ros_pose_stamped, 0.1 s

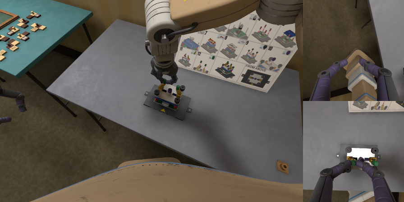R 442 -87 157, 22 -12 -97, -50 -86 0, 8, tips 0 -13 145, 0 12 146. L 308 399 218, 0 0 -100, 68 -73 0, 29, tips 0 23 146, 0 -22 146. Base. Head -5 60. Camera 87 -3 619, 50 -4 -87, -8 -100 0
right_pose: {position: {x: 0.4419, y: -0.0875, z: 0.1574}, orientation: {x: 0.957, y: -0.258, z: 0.124, w: 0.031}}
right_gripper: {position: 0.0081}
right_thumb: {thumb_x: 0.0000, thumb_y: -0.0127, thumb_z: 0.1454}
right_index: {index_x: 0.0000, index_y: 0.0121, index_z: 0.1465}
left_pose: {position: {x: 0.3077, y: 0.3988, z: 0.2180}, orientation: {x: 0.931, y: 0.364, z: 0.001, w: 0.000}}
left_gripper: {position: 0.0287}
left_thumb: {thumb_x: 0.0000, thumb_y: 0.0230, thumb_z: 0.1462}
left_index: {index_x: 0.0000, index_y: -0.0222, index_z: 0.1465}
base: {forward: 0.0000, left: 0.0000, turn_left: 0.000}
head: {pan: -0.085, tilt: 1.046}

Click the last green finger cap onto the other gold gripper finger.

right_pose: {position: {x: 0.4421, y: -0.0872, z: 0.1525}, orientation: {x: 0.957, y: -0.259, z: 0.124, w: 0.031}}
right_gripper: {position: 0.0000}
right_thumb: {thumb_x: 0.0000, thumb_y: 0.0005, thumb_z: 0.1396}
right_index: {index_x: 0.0000, index_y: -0.0074, index_z: 0.1380}
left_pose: {position: {x: 0.3078, y: 0.3986, z: 0.2180}, orientation: {x: 0.931, y: 0.364, z: 0.002, w: -0.001}}
left_gripper: {position: 0.0291}
left_thumb: {thumb_x: 0.0000, thumb_y: 0.0231, thumb_z: 0.1462}
left_index: {index_x: 0.0000, index_y: -0.0220, index_z: 0.1464}
